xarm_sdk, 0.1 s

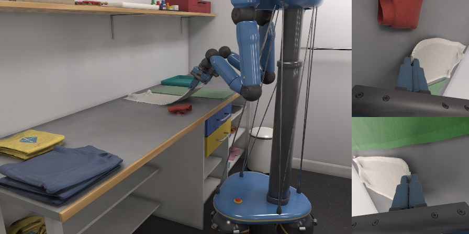R 392 -85 921, 55 0 -84, -84 0 -55, 6. L 391 126 922, 55 0 -84, 84 0 55, 4. Base. Camera -333 1706 1273, 45 -85 -29, -89 -46 -2
right.set_servo_cartesian([391.5, -85.5, 921.4, -146.7, 0.0, -90.2])
right.set_gripper_position(56)
left.set_servo_cartesian([390.8, 125.9, 922.0, 146.7, -0.1, 90.0])
left.set_gripper_position(37)
base.move(0.0, 0.0, 0.0)

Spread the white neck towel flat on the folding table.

right.set_servo_cartesian([365.5, -85.5, 889.7, -151.8, 0.0, -90.2])
right.set_gripper_position(68)
left.set_servo_cartesian([364.8, 125.9, 890.3, 151.7, -0.1, 90.0])
left.set_gripper_position(12)
